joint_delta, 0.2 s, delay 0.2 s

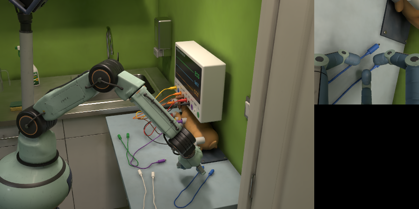R joints 32 43 84 53 54 -56, 573 -198 50, 39 45 -80, 92 -27 30, 25, tips 0 -21 132, 18 11 133, -18 10 133. Torso joints 282. Camera 130 -1302 887, 23 88 -43, 97 -25 -1

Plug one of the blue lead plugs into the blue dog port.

R465528494541435529501t500499500i501500500m500500500
